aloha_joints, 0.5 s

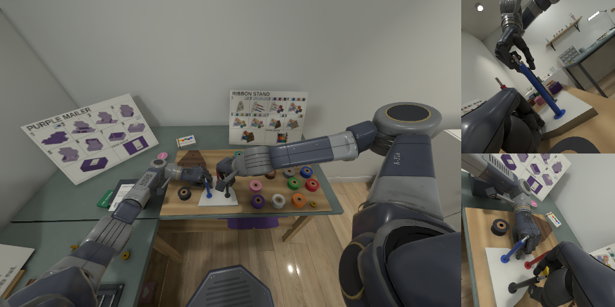R joints 36 96 -107 116 54 -51 63, 432 -46 137, 0 -2 -100, 84 54 -1, 7, tips 14 31 124, 17 62 126, 6 45 63, -10 42 56, -22 41 51. L joints 19 46 -52 36 113 -92 -109, 485 26 27, -17 -63 -76, 20 73 -65, 0, tips 21 -44 80, 17 -51 125, 6 -44 75, -10 -40 66, -23 -38 59. Torso joints 582. Base. Camera 109 -12 643, 67 -10 -73, -15 -99 0
[0.339, 0.808, -0.905, 0.623, 1.972, -1.600, -1.898, 0.00, 0.021, -0.044, 0.080, 0.017, -0.051, 0.125, 0.006, -0.044, 0.075, -0.010, -0.040, 0.066, -0.023, -0.038, 0.059, 0.630, 1.671, -1.873, 2.017, 0.935, -0.884, 1.096, 0.08, 0.014, 0.031, 0.124, 0.017, 0.062, 0.126, 0.006, 0.045, 0.063, -0.010, 0.042, 0.056, -0.022, 0.041, 0.051, 0.582, 0.000, 0.000, 0.000]

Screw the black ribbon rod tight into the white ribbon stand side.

[0.322, 0.805, -0.909, 0.596, 1.965, -1.588, -1.916, 0.00, 0.021, -0.044, 0.080, 0.015, -0.051, 0.124, 0.006, -0.044, 0.075, -0.010, -0.041, 0.066, -0.023, -0.038, 0.059, 0.683, 1.758, -1.938, 1.839, 1.714, -0.538, -0.076, 0.08, 0.015, 0.031, 0.124, 0.016, 0.063, 0.126, 0.006, 0.044, 0.071, -0.010, 0.041, 0.064, -0.021, 0.040, 0.058, 0.582, 0.000, 0.000, -0.001]
